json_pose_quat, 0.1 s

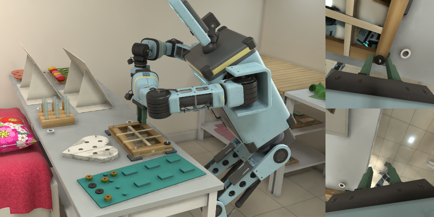R 386 -374 107, -1 0 -100, -71 -71 1, 40. L 426 -79 45, 1 0 -100, 32 -95 1, 36. Base. Camera 708 1622 727, -21 -92 -34, -98 21 3
{"right": {"position": [0.386, -0.374, 0.107], "rotation": [0.002, 0.924, -0.383, -0.002], "gripper": 0.040}, "left": {"position": [0.426, -0.079, 0.045], "rotation": [0.003, 0.987, 0.163, 0.006], "gripper": 0.036}, "base": [0.000, 0.000, 0.000]}

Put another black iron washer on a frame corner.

{"left": {"position": [0.426, -0.078, 0.058]}}
